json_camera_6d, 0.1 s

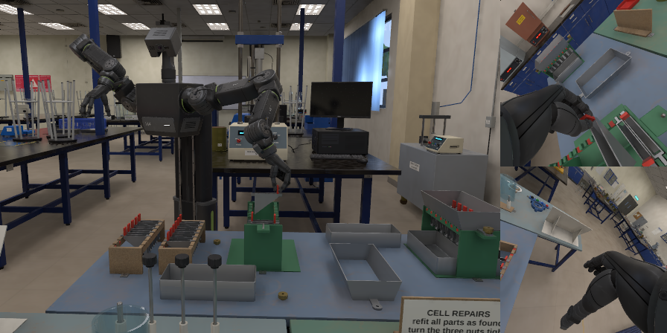R -584 -200 1520, -1 99 17, -54 14 -83, 81, tips 13 -10 103, 18 89 104, 3 90 105, -11 90 102, -24 88 86. L 93 74 1324, -15 97 17, -99 -15 1, 1, tips 12 -33 104, 20 -47 105, 5 -47 105, -9 -35 47, -18 -35 43. Base. Camera 562, 1 -99 -17
{"right": {"position": [-0.584, -0.200, 1.520], "rotation": [0.840, 0.099, -0.534, -0.543, 0.140, -0.828], "gripper": 0.081, "thumb": [0.013, -0.010, 0.103], "index": [0.018, 0.089, 0.104], "middle": [0.003, 0.090, 0.105], "ring": [-0.011, 0.090, 0.102], "little": [-0.024, 0.088, 0.086]}, "left": {"position": [0.093, 0.074, 1.324], "rotation": [-0.031, 0.165, -0.986, -0.989, -0.151, 0.006], "gripper": 0.001, "thumb": [0.012, -0.033, 0.104], "index": [0.020, -0.047, 0.105], "middle": [0.005, -0.047, 0.105], "ring": [-0.009, -0.035, 0.047], "little": [-0.018, -0.035, 0.043]}, "base": [0.000, 0.000, 0.000]}

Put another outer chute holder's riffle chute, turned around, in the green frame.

{"right": {"position": [-0.584, -0.200, 1.520], "rotation": [0.840, 0.098, -0.534, -0.543, 0.140, -0.828], "gripper": 0.081, "thumb": [0.013, -0.010, 0.103], "index": [0.018, 0.089, 0.104], "middle": [0.003, 0.090, 0.105], "ring": [-0.011, 0.090, 0.102], "little": [-0.024, 0.088, 0.086]}, "left": {"position": [0.093, 0.083, 1.325], "rotation": [-0.022, 0.186, -0.982, -0.989, -0.150, -0.006], "gripper": 0.000, "thumb": [0.014, -0.050, 0.098], "index": [0.018, -0.038, 0.102], "middle": [0.005, -0.041, 0.102], "ring": [-0.009, -0.035, 0.047], "little": [-0.018, -0.035, 0.043]}, "base": [0.000, 0.000, 0.000]}
